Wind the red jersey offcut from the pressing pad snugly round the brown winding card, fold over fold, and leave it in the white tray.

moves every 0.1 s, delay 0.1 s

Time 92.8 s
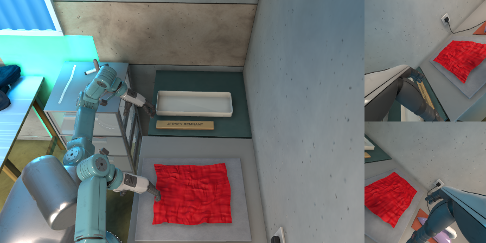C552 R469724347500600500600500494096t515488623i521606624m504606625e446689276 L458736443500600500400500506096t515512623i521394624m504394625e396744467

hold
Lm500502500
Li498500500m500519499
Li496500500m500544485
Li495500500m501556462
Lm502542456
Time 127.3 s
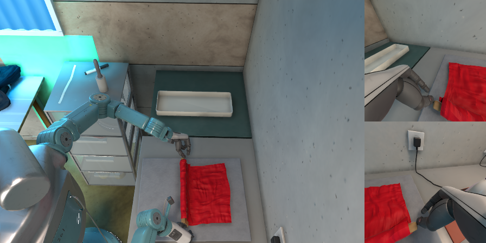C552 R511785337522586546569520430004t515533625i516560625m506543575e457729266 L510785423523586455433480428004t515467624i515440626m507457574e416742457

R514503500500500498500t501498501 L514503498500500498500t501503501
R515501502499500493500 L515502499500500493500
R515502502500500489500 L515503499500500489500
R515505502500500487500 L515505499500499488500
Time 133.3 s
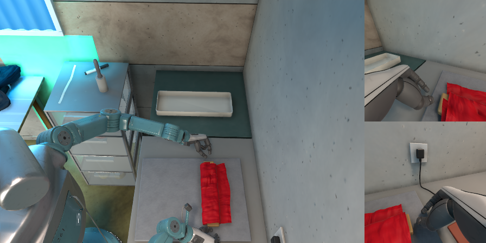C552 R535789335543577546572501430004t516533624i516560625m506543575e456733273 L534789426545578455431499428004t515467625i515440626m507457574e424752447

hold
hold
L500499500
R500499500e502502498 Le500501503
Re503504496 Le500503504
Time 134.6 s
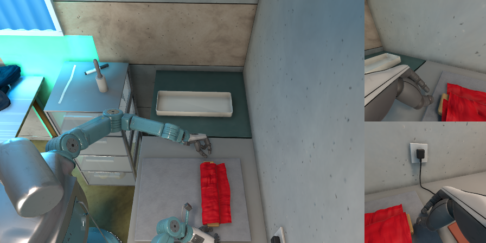C552 R535788335543577546572502430004t516533624i516560625m506543575e463740267 L534788426545578456431499428004t515467625i515440626m507457574e426760453

Re509511494 L500499500e503512507
R500500500e509511495 Le503511506
Re508510495 Le503510505
Re507509496 L500500500e503509504
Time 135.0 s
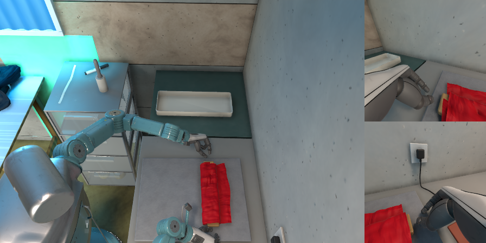C552 R535788335543577546572501430004t516533624i516560625m506543575e467745264 L534788426545578456431499428004t515467625i515440626m507457574e427764455

R500501500e506508497 L500501500e503508504
Re505507498 Le502506503
L501501500
hold
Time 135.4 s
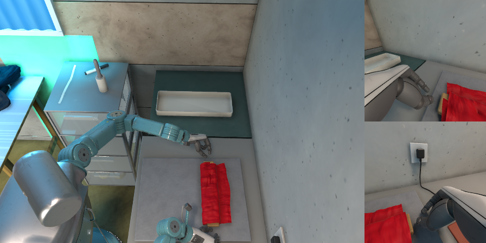C552 R535789335543577546572502430004t516533624i516560625m506543575e468747263 L534788426544578456431499428004t515467625i515440626m507457574e428767457

hold
hold
hold
hold
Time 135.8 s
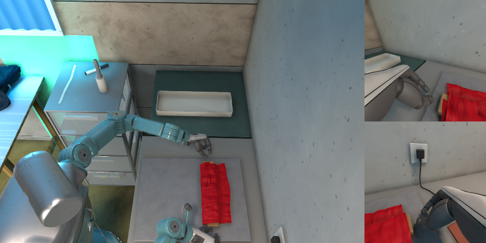C552 R535788335543577546572502430004t516533624i516560625m506543575e469748263 L534788426545578455431499428004t515467625i515440626m507457574e428767456

hold
R500505503 L499504498
R499508506 L499508496
R499509507 L499509495500501499500
R500506506 L500506495
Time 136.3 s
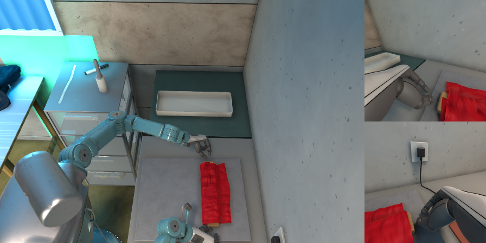C552 R535790337543577546572502430004t516533624i516560625m506543575e469749265 L534790425545578455430499428004t515467625i515440626m507457574e428768456

R500504506500501500500 L500503495
R500502505 L500502495
L500501497
R500500502
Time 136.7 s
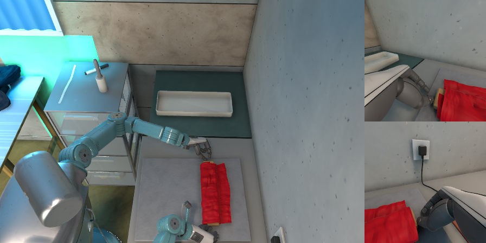C552 R535792338544577546571501430002t515535624i516560625m506543575e469749267 L534791423545577455430499429002t514465624i515440626m507457574e428769456

R500498501 L500498499t501502500
R501495501t500497501 L501495499t501503500
R503491500 L503491499
R505487500t501496501 L506488499t501504501
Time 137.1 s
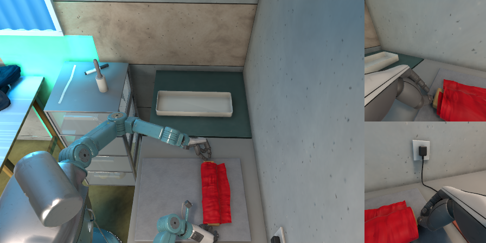C552 R535790339544577546571501430001t514535624i516560625m506543575e469748267 L534790423545577455430499429001t514465624i515440626m507457574e429769455

R508485500500499502500 L509486500499500503500t502504501
R511486499500499506500t502496501 L511487500499499506500
R513490499500500510500 L512489500500499510500t502504502
R513493499500500513500t502496501 L512493500501500513500
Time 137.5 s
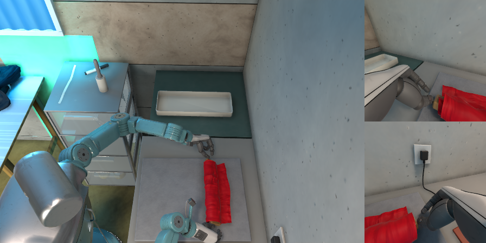C552 R539785338539580546572505430003t514534624i516560625m506543575e469744269 L537785423541579455431495428003t515466624i515440626m507457574e436768452

R513497500500500514500 L513497500500501515500t502504501
R513501500500500514500 L513501499500500514500
R513504501500500510500 L513504499500500511500
R513505501500500506500 L513505499500500507500
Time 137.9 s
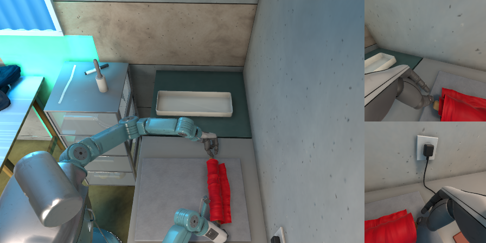C552 R543784338522586546569519430003t515533624i516560625m506543575e469742278 L542784423524586454433481428004t515467624i515440626m507457574e448765445

R513504501500500501500 L514504498500500501500
R513502501500500497500t502497501 L514502498501500497500
R512500501500500494500 L513501498501500494500
R513500501500501492500 L513501498500500493500
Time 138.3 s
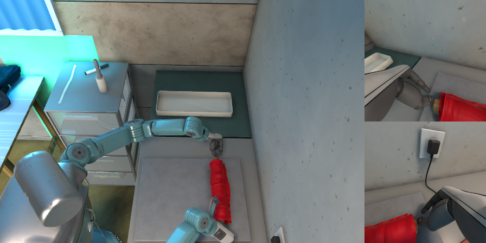C552 R549785338522586546569520430003t515534624i516560625m506543575e469742282 L547785423523586455433481429003t515466624i515440626m507457574e452765442

R514502502500501491500 L514502499500500492500
R515504502500500490500 L515503499500500490500
R515507501500500489500 L515507498500500489500
R514510501500500488500 L514510498499500488500
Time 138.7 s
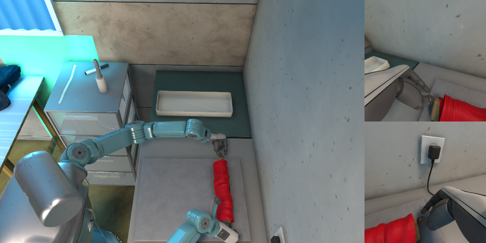C552 R555786338532583546571511430003t515534624i516560625m506543575e468744283 L554786423534583455431489429003t515466624i515440626m507457574e451767441

R512512501500500489500t502495500 L513512499499499489500
R509511502500500491500 L510512500500499491500
R504508500 L506508501
R501504498t502496501 L502504503500500498500
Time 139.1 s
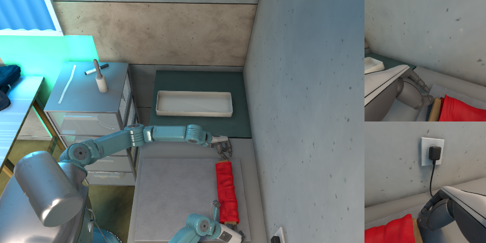C552 R560790338542578546571502430003t515533624i516560625m506543575e468747284 L558790423544578455430498428003t515467624i515440626m507457574e450771440

R499499494500500499500 L499499505
R498496493 L498496507
Rt500501500 L498496505t499499500
R499498498t499503500 Lt499497500
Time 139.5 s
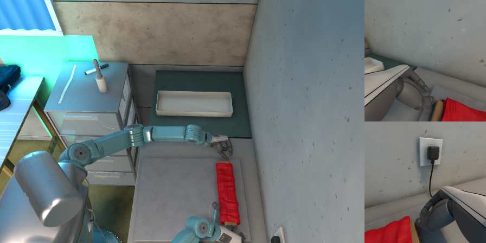C552 R560789336544577546572501430007t517530625i516560625m506543575e468747281 L559789425545577455430499428007t517470625i515440626m507457574e449771441

L500500501
Rt499503500
hold
R501498499 L500497501t500504500i500496500
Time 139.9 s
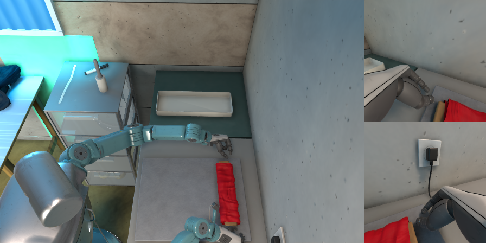C552 R559789336544577546572501430004t516533625i516560625m506543575e468747280 L558789426545577455430499428004t516467625i515440626m507457574e449771441

R500494498 L500492503500501500500
R497487496 L500484501501504500500
R492480494499499500500 L499477497501508500500
R483476493498496501500 L499476488502513501500t500503500i500497500
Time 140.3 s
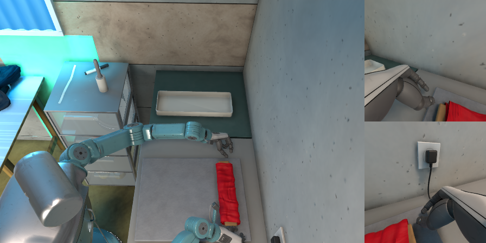C552 R559786335544577546572501430003t516534625i516560625m506543575e469746279 L558786426544577454429499430009t516470625i516436626m507457574e449769441

R472476494498492501500 L498481478503516501500t500508500i500491500
R464479495497490501500 L498486469503518501500t500513500i500486500
R460482496497489502500 L498488467503519501500t500517500i500483500e510492495
R458482498497489502500 L498490467503519501500t500518499i500482499
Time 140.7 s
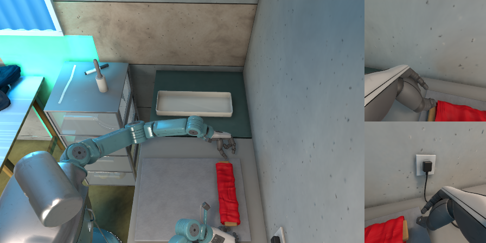C552 R547776332538579547579499438003t516534625i516560625m506543575e469739262 L557777416531580448414500450024t516480625i516425626m507457574e454764440

R458483498497489502500 L497494468503518501500t500519499i500482499
R459482497496489502500 L496498466503518501500t500516500i500486500
R459482497496489502500 L496504465503518501500t500510500
R461483498497490502500 L497510465502518501500
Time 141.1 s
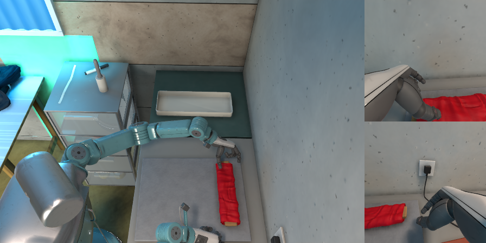C552 R529769331529582549587498451003t516534625i516560625m506543575e466734250 L556775402515583446403501474056t515502625i515404625m507457574e458763435

R466486498498491502500 L496515467502517501500i500499500
R474490499498493501500 L496514473502513501500
R483493500498495501500 L497511482502509501500
R491496500 L499507490501505500500
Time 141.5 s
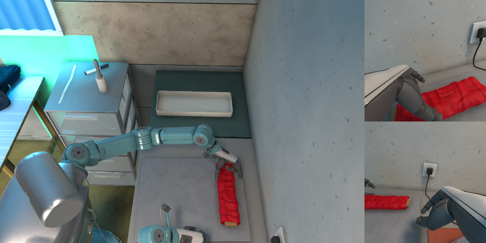C552 R517764330523584549592498461003t516534625i516560625m506543575e464731245 L554780391503584446400500494059t515503625i515403626m507457574e461764431

R496499500
hold
hold
hold
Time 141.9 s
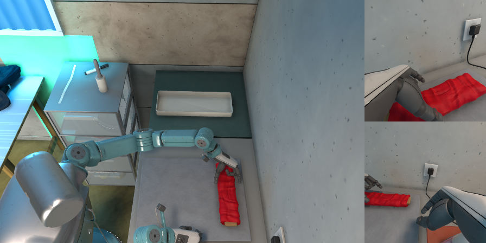C552 R514763330521585549593498463003t516534625i516560625m506543575e464730245 L553782388501585447400500499059t515503625i515403626m507457574e462765429

L500505497
L500511494
L500517490
L500520487
L500518488
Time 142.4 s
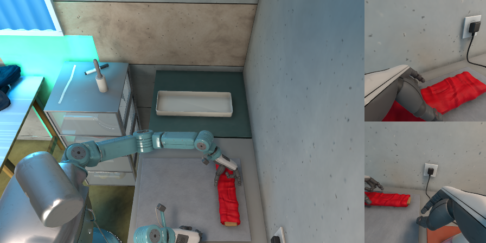C552 R514763330521585549593498463003t516534625i516560625m506543575e464730245 L554787385501585447400500498059t515503625i515403626m507457574e461768428

L500514491
L500507496
L500503498
hold
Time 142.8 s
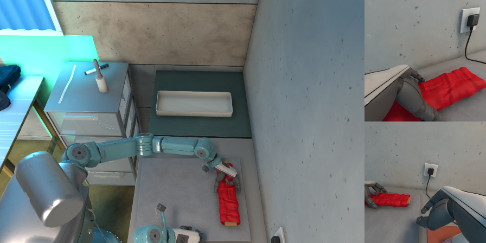C552 R514763330521585549593498463003t516534625i516560625m506543575e464730245 L554792382501585447400500498059t515503625i515403626m507457574e461770427

Lt500498500i500502500
Lt500493500i500508500
Lt500489500i500511500
Lt500489500i500511500
Lt500490500i500511500
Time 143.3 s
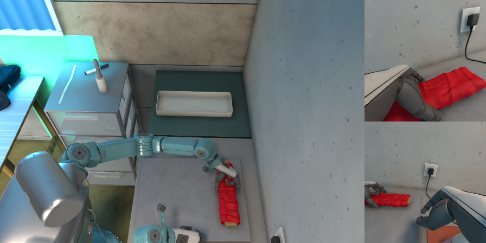C552 R514763330521585549593498463003t516534625i516560625m506543575e464730245 L554792382501585447400500498046t516495625i515412626m507457574e461770427

Lt500490500i500511500
Lt500491500i500504500
Lt500498500i500504500
Lt500498500
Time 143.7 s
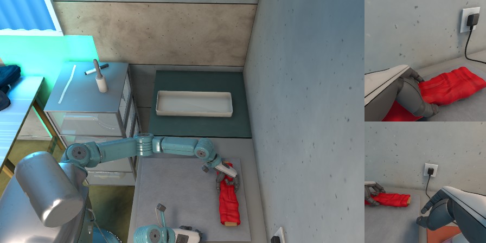C552 R514763330521585549593498463003t516534625i516560625m506543575e464730245 L554792382501585447400500498034t516487625i515420626m507457574e461770427

Lt500497500
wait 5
Lt500498499
Lt500492499i500509499m500500498
Lt500485498i501516497m500500497
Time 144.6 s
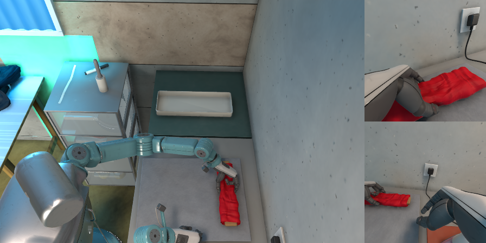C552 R514763330521585549593498463003t516534625i516560625m506543575e464730245 L554792382501585447400500498034t515488624i515421626m507457574e461770427

L500499500t501483498i502518497m500500497
L499493500m500500497
L498485501m500500497
L496471502499499500500t501483498m500500497
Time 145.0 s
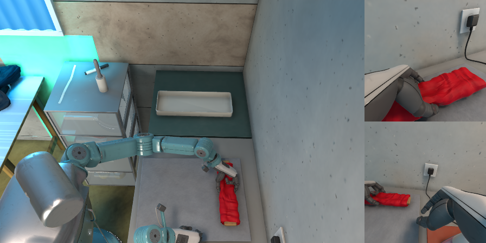C552 R514763330521585549593498463003t516534625i516560625m506543575e464730245 L553789382501585447400500498034t515488624i516422626m507456570e461769427

L494460506499497500500m500500497
L492459516500494500500m500500497e497482516
L490465527500490500500m500500497
L488477539500486500500m500500497
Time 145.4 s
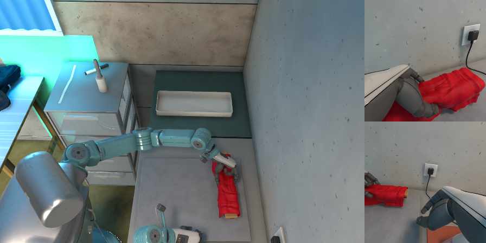C552 R514763330521585549593498463003t516534625i516560625m506543575e464730245 L551775386504585447400500492034t515488624i516422626m507456566e461764431

R500500500 L487488547500483500500
L487496552500481500500m500499498
L487500554500481501500
L487500555500481501500m500499499
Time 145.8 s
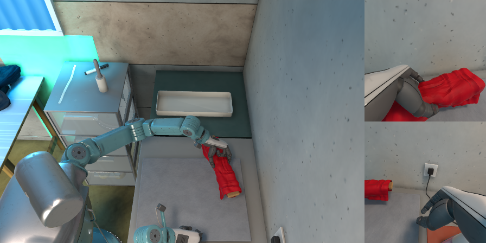C552 R514763330521585549593498463003t516534625i516560625m506543575e464730245 L545771409519585450407500464034t515488624i516422626m507456563e450762445

L487500554500482500500
L487500554500482500500
L487500554500481500500
L487500554500481501500e475488519
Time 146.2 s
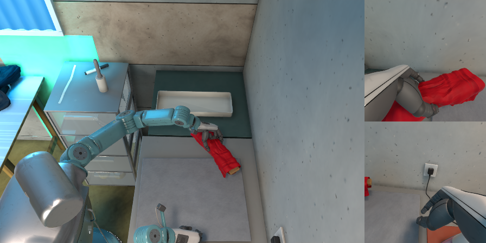C552 R514763330521585549593498463003t516534625i516560625m506543575e464730245 L540771432532584457419500441034t515488624i516422626m507455563e439760454

L487500554500481501500e478488516
L487500555501481500500e479489514
L487501554501481500500
L487500554500481500500
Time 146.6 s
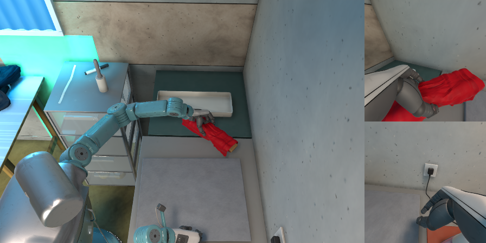C552 R514763330521585549593498463003t516534625i516560625m506543575e464730245 L535771452541585466436500423034t515488624i516422626m507455563e432756459

L488500554500481500500
L488501554500481500500
L487501553501481500500
L487503553501482501500
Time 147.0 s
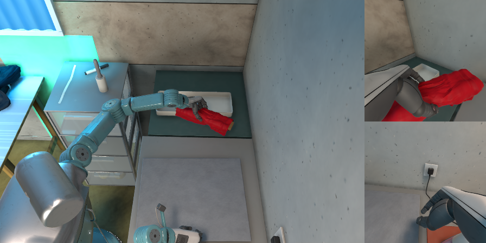C552 R514763330521585549593498463003t516534625i516560625m506543575e464730245 L529771478549585479462500407034t515488624i516422626m507455563e425752462

L487503553500483501500
L488505553500484500500
L488505552500485500500
L488506550501487500500
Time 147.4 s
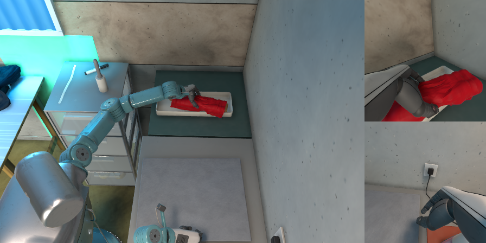C552 R514763330521585549593498463003t516534625i516560625m506543575e464730245 L523773500552585491484499401034t515488624i516422626m507455563e426752462

L489506545501489500500
L492505533501492500500
L495503520500494500500
L498501509
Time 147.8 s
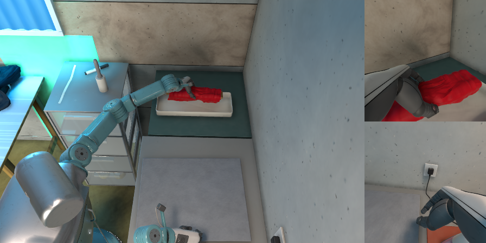C552 R514763330521585549593498463003t516534625i516560625m506543575e464730245 L520775515553585498497499400034t515488624i516422626m507455563e428753461

hold
L500500500501500500500
hold
hold
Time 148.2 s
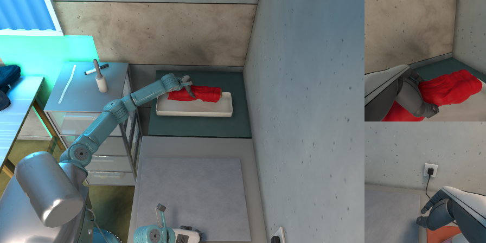C552 R514763330521585549593498463003t516534625i516560625m506543575e464730245 L519775516553585499497500400034t515488624i516422626m507455563e429753461

hold
hold
hold
hold
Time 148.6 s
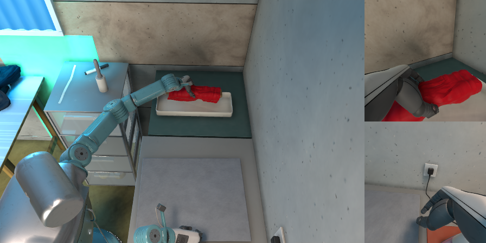C552 R514763330521585549593498463003t516534625i516560625m506543575e464730245 L519775516553585499497500400034t515488624i516422626m507455563e429753461

hold
hold
hold
hold
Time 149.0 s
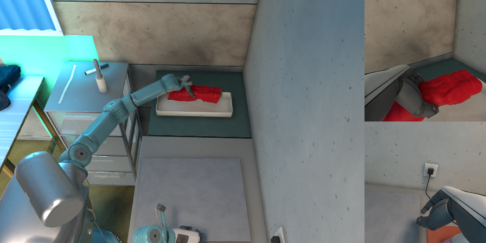C552 R514763330521585549593498463003t516534625i516560625m506543575e464730245 L519775516553585499497500400034t515488624i516422626m507455563e429753461

hold
hold
hold
L501506500
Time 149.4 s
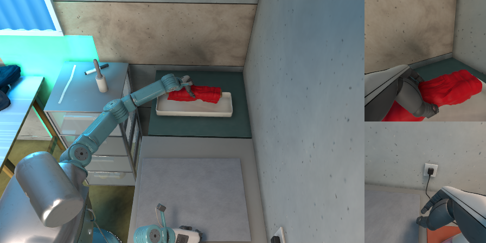C552 R514763330521585549593498463003t516534625i516560625m506543575e464730245 L519775516553585499497500400034t515488624i516422626m507455563e429753461

L501514500
L501524499e496504501
L501530498e495505501
L500528494
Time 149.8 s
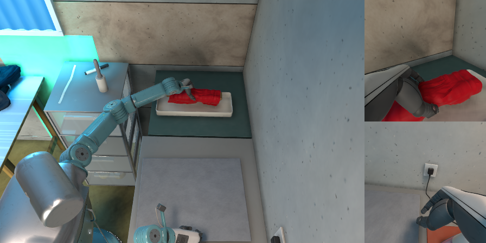C552 R514763330521585549593498463003t516534625i516560625m506543575e464730245 L520784515553585499497500400034t515488624i516422626m507455563e427754461

L500522489
L499515486
L499512485
L499509486
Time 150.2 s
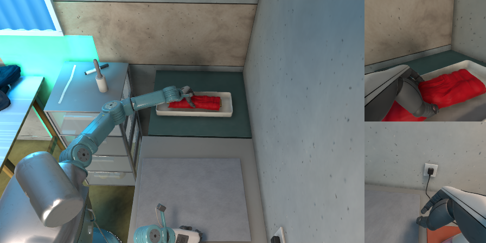C552 R514763330521585549593498463003t516534625i516560625m506543575e464730245 L520791510553585499498500400034t515488624i516422626m507455563e424756462

L500508488i501517497
L500505494t500488499i500511499m500500502
Lt500498500i500499500m500502507
Lt500505500i500492500m500500508
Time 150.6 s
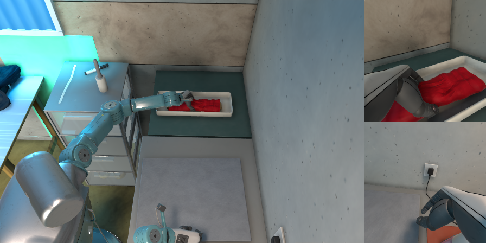C552 R514763330521585549593498463003t516534625i516560625m506543575e464730245 L520794507553585499498500400034t515488624i515421626m507456565e423756462

Lt500506500i500491500m500500506
Lt500507500i500492500m500500506
Lt500503500i500497500
hold
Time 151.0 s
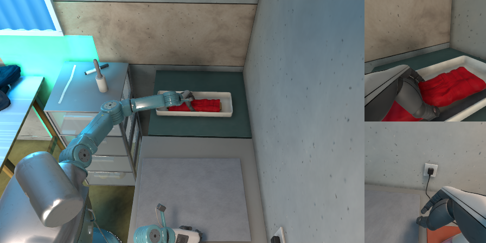C552 R514763330521585549593498463003t516534625i516560625m506543575e464730245 L520794507553585499497500400045t515494625i515412626m507457574e423756462

Lt500498500
Lt500491500i500506500m500500498
Lt501486500i501513500m500500497
Lt501484499i501515499m500500497
Lm500500497
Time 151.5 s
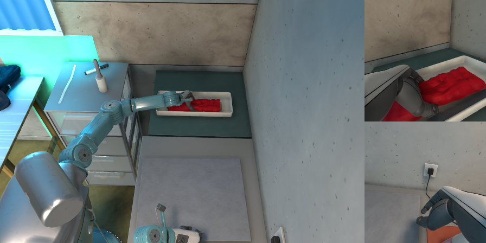C552 R514763330521585549593498463003t516534625i516560625m506543575e464730245 L520794507553585499497500400033t516485625i516419626m507457571e423756462

Lt500492499i500507499m500500497
Lt500494499i500506499m500500497
L499498500t500496500i500504500
L497495501t500503500i500498500m500500502
L494491501t500510500i500492500m500500505
L492488502t500513500i500490500m500500505
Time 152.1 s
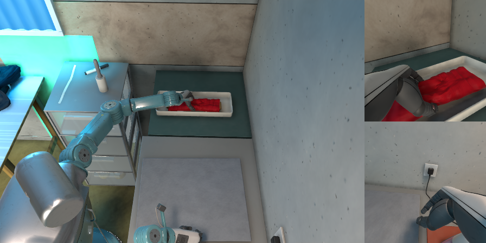C552 R514763330521585549593498463003t516534625i516560625m506543575e464730245 L519792507553585499497500400035t515487625i515418625m507457570e422755463

L490482502i500491500
L486474502i500496500
L484465502
L485457501
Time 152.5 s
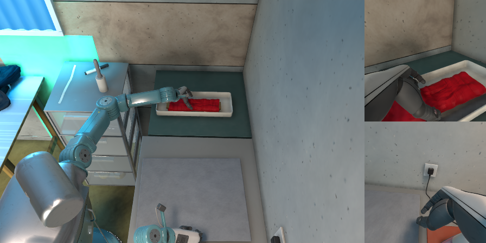C552 R514763330521585549593498463003t516534625i516560625m506543575e464730245 L514784508553585499498500400051t515499625i515408626m507457574e416746465

L489456501
L492459501
L495467500
L497478500
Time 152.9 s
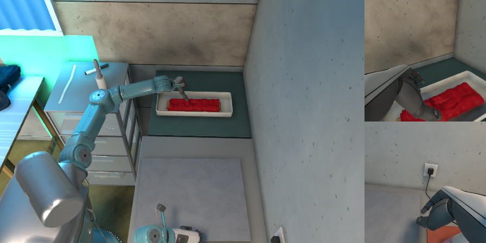C552 R514763330521585549593498463003t516534625i516560625m506543575e464730245 L510766508553585499498500400052t515499625i515408626m507457574e414741466

L498489500
hold
L500498500
hold
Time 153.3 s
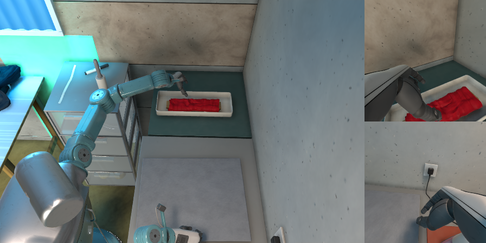C552 R514763330521585549593498463003t516534625i516560625m506543575e464730245 L509762508553585499497500400052t515499625i515408626m507457574e414741466

hold
hold
hold
hold
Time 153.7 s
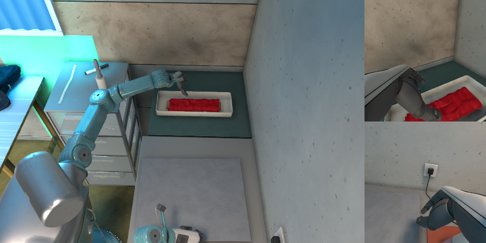C552 R514763330521585549593498463003t516534625i516560625m506543575e464730245 L509761508553585499497500400052t515499625i515408626m507457574e414742466

hold
hold
hold
hold
